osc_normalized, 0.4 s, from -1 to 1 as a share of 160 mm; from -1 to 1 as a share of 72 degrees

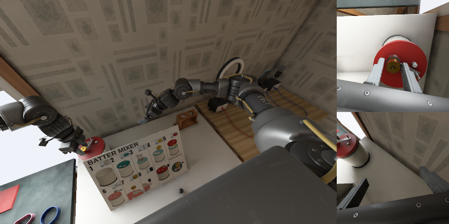R 598 -89 223, 42 59 -69, 81 -58 0, 110. L 543 248 169, 0 0 -100, 97 -23 0, 37. Base. Camera 123 -32 742, 62 -27 -74, -41 -91 0

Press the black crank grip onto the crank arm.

[0.000, 0.000, 0.000, 0.000, 0.000, 0.000, -1.00, 0.001, 0.002, -0.003, 0.000, 0.002, 0.655, 0.33, 0.000, 0.000, 0.000]
